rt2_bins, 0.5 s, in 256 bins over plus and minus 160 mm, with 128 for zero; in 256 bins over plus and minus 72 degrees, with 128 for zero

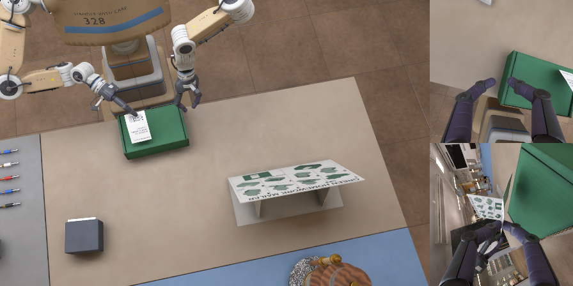R 402 -12 167, 72 62 -32, -40 0 -91, 0, tips 0 -5 145, 0 6 146. L 424 194 158, 41 -6 -91, 28 -94 19, 20, tips 0 19 146, 0 -18 147. Base. Camera 1050 116 1545, -31 9 -94, 25 97 1

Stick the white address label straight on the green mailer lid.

0 125 148 98 128 142 127 255 128 128 128 128 128 128 144 99 123 100 161 160 245 128 123 128 128 132 128 128 128 128
